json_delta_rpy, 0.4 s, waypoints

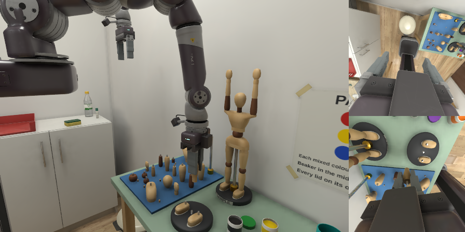R 400 -374 121, 0 1 -100, -96 -28 0, 21. L 401 103 490, 0 0 -100, 0 -100 0, 94. Base. Camera 24 -757 400, 60 77 -21, 79 -61 0

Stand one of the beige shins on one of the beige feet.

{"right": {"position": {"x": -53.0, "y": -68.9, "z": -12.8}, "rotation": {"roll": -0.4, "pitch": 0.5, "yaw": 1.2}, "grip": 0.00}, "left": {"position": {"x": -0.3, "y": -0.5, "z": 0.1}}, "base": {"forward": -0.2, "left": -0.1, "turn_left": 0.0}}
